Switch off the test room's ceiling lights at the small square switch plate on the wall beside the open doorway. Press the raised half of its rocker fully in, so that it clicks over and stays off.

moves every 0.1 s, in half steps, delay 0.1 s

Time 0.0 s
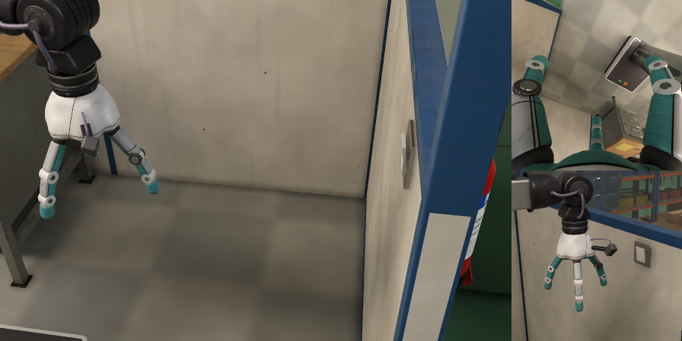C538 R445631411500600499401500515142t500418647i571541647m429541647e421570420

hold
Rt500508503i497498502m503498502
Rt500537510i482491507m517490507
Rt500569507i463482510m536479510
Rt500589489i452477507m546473507
Rt500576476i457479502m541475502
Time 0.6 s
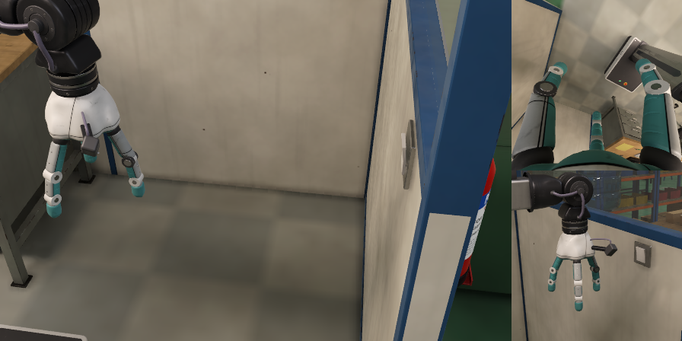C538 R445631411500600499401500515099t500455657i555533653m445532653e421570420

Rt500544479i473487499m525485499
Ri492496499m507496499
Rt500505496i498498499m501500499
Rt500498500i493494491m506497492
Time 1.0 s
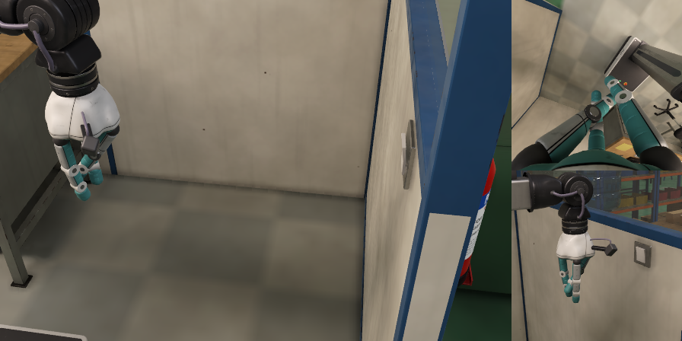C538 R445631411500600500401500515030t500529634i515514656m482509656e421570420

Rt500485509i496494475m506497474
Rt500476512i503497458m503499459
Rt500479509i507501465m494504463
Ri505504479
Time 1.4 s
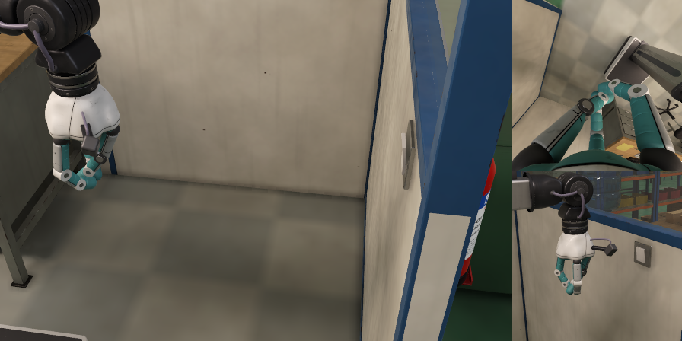C538 R445631411500600500401500515014t500522637i511505633m489504633e421570420

Rt500491504i501503489m498503491
Rt500493503i502502495m498501497
Ri502501497m499501498
R510500501498494497500
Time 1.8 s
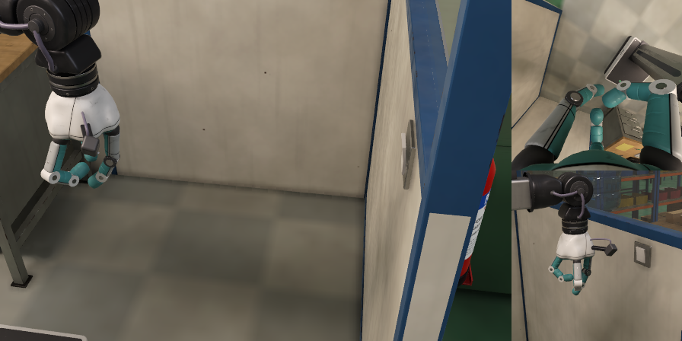C538 R445631411500600500401500515011t500504645i515509609m484509610e421570420

R525500503496484493500
R551498505491468487500
R575496506487450480500
R594492509482438476500
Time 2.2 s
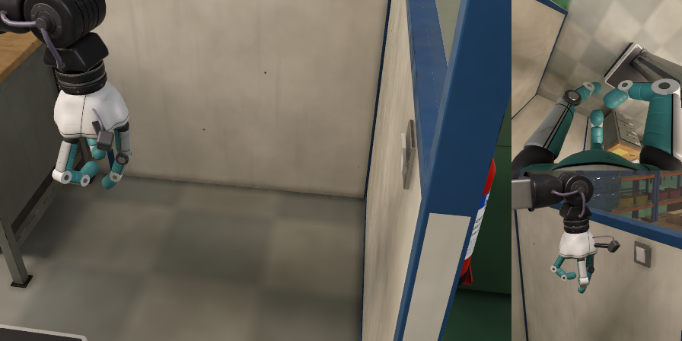C538 R451631412505600497400506503010t500500647i517509608m484510608e423570422

R604488514477430475500
R607484519472428475500
R605480523471426478500
R602480525468426480500
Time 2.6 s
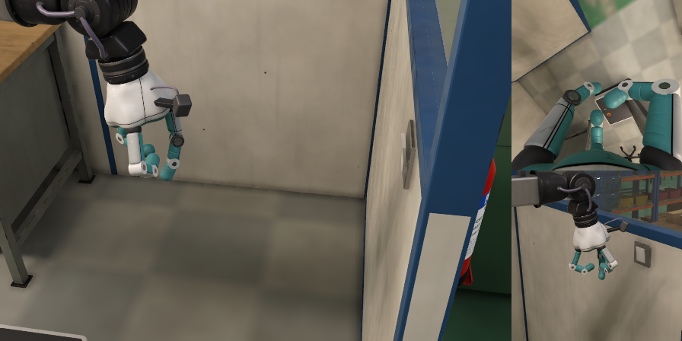C538 R472629414526596489412518455010t500500647i517509608m483510608e432570428

R598478530465426482500
R593478533462428486500
R590476537462428489500
R589476538460430490500
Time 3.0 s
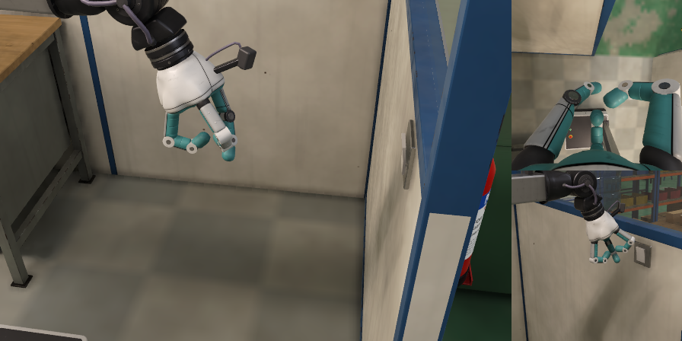C538 R493624420544588484450510414010t500500647i517509608m483510608e441570435

R585476540457430492500
R582476542455432493500
R580476543453432494500
R581476545452434495500
